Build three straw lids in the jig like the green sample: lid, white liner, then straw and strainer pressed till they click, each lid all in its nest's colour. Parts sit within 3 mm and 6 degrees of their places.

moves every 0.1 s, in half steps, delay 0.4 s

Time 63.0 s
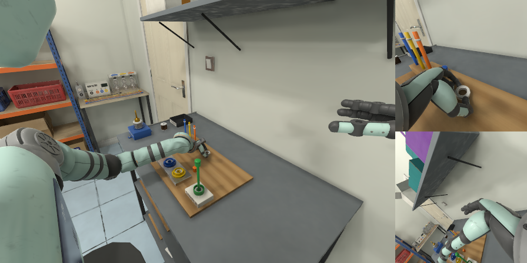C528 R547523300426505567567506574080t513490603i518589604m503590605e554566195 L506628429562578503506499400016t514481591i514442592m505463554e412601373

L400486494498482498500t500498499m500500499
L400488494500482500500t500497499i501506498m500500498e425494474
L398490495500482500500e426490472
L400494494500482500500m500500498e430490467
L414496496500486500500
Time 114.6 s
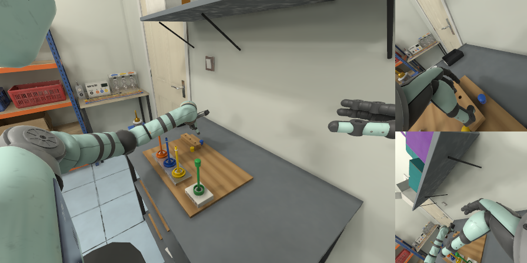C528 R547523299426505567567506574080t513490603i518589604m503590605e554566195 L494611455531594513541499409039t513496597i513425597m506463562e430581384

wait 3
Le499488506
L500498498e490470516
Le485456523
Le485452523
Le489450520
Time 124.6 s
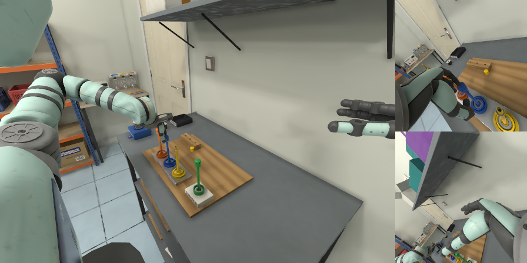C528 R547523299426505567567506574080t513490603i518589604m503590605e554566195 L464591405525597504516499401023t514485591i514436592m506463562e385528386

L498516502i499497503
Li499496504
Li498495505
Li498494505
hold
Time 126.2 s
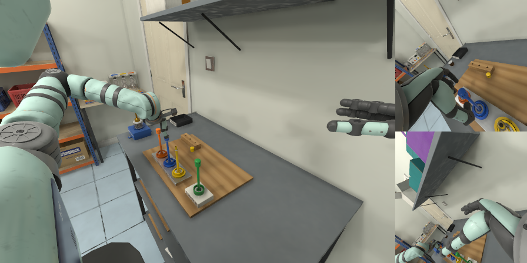C528 R546522299426505567567506574080t513490603i518589604m503590605e554566195 L467589410523597504522499402034t513491591i512425593m506463562e388528387

L538572559499472506500e594548505
L538572557499472506500
L532562549497476507500
L527550540499482506500
L519532527501486504500
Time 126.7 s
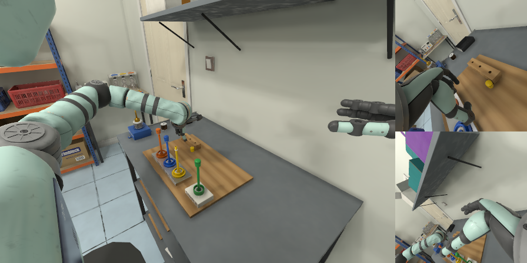C528 R547523300426505567567506574080t513490603i518589604m503590605e554566195 L479607429512599505547498412031t513491591i513431591m506463562e412539394

L509520517500492502500
L503508508500496500500
hold
hold
hold
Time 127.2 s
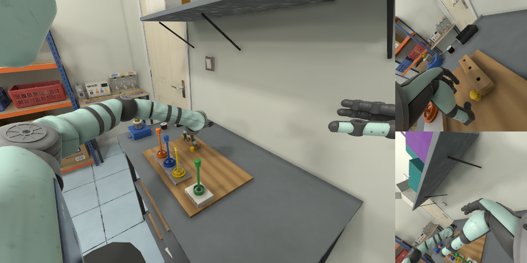C528 R547523299426505567567506574080t513490603i518589604m503590605e554566195 L487621440506600504563499422031t513491591i513431591m506463562e433551391

L498524500502500500500t500497500i500503500
L498548502t501492500i501508500
L498546502t501488500i501512500
L500528500t501489500i501512500
L498512498t501492500i501508500
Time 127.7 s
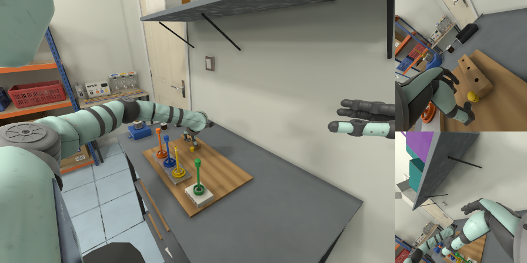C528 R547523299426505567567506574080t513490603i518589604m503590605e554566195 L487622441506600504564500423031t513491591i513431591m506463562e435553390

L498502498i501505500
Lt500497499i500503500
Lt499507499i500502499
Lt499504499i500504498m500500499
Lt500501498i501505497m500500497
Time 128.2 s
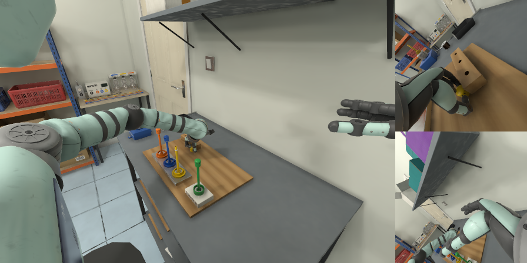C528 R547523299426505567567506574080t513490603i518589604m503590605e554566195 L487632441506600504564500423011t514478591i514445592m506463562e438559389

Lt500495499i501507498
Lm500500497
Lt501495499i501505499m500500497
Lt501495498i501507498
Lm500500497
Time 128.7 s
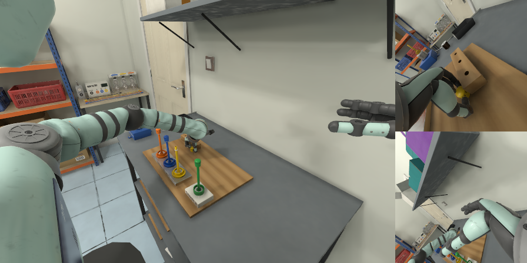C528 R547523299426505567567506574080t513490603i518589604m503590605e554566195 L487632442506600504564500423012t514481590i515449590m506463560e438559389

Lt500497498
L500490498
L500478498m500500498
L493456485502508500500
L485434458500524500500
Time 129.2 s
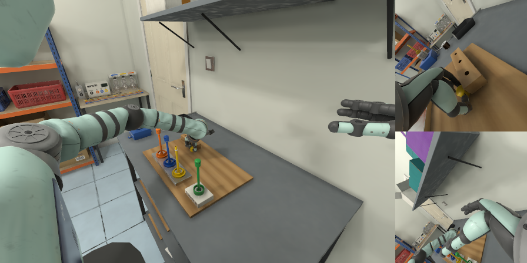C528 R547523299426505567567506574080t513490603i518589604m503590605e554566195 L487632442506600505564500423009t515477591i515449592m506463556e438559389

L477422437498532500500
L476418431498534500500e429434514
L476420431498536500500e434438507
L478422431498536500500
L478424429498536500500
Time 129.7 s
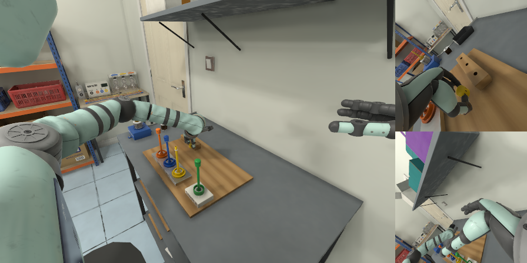C528 R547523299426505567567506574080t513490603i518589604m503590605e554566195 L486621436506600504554500416009t515477590i515449592m506463553e431552392

L478426427498536502500
L475428423498536502500
L473432419498536500500t499498499i502509496m500499499
L475446423498532500500
L478466431498526502500
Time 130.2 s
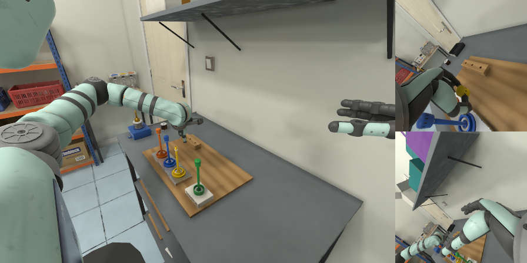C528 R547523299426505567567506574080t513490603i518589604m503590605e554566195 L480600417508600502524500403009t515477590i515449592m506463553e412537393

L483484446498520502500
L488496463498514500500
L492502479498508500500
hold
hold
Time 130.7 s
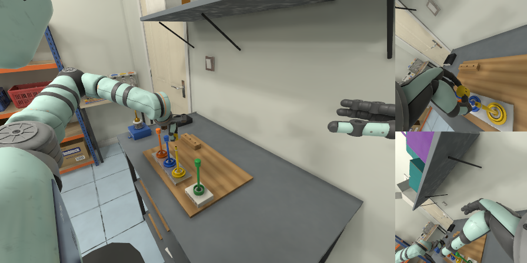C528 R546523299426505567567506574080t513490603i518589604m503590605e554566195 L474587397507600500495501400009t514478591i516449592m506462552e399528390

hold
hold
L504510497498500502500
L510522496497500507500
L508522499
L504516499
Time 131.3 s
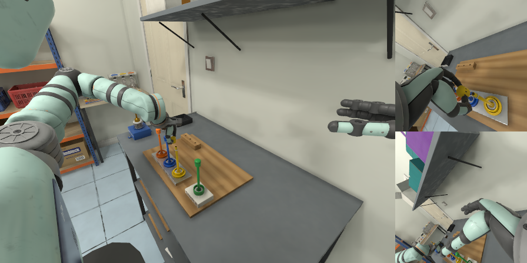C528 R547523299426505567567506574080t513490603i518589604m503590605e554566195 L473588393507600499490500401009t514478591i516449592m506462552e397528390

L500514498
L498514498
L498512498
L498508498
L500504498
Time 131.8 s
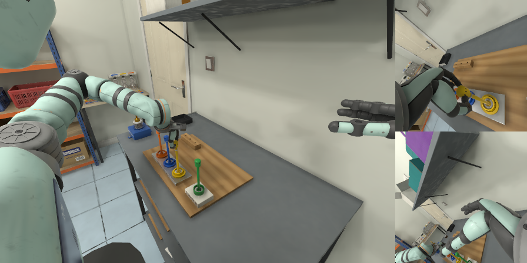C528 R547523299426505567567506574080t513490603i518589604m503590605e554566195 L475593393504600497490498401009t514478591i516449592m506462552e400530391

hold
hold
hold
L498496500t500499499i500505498
Lt500499500i500501500
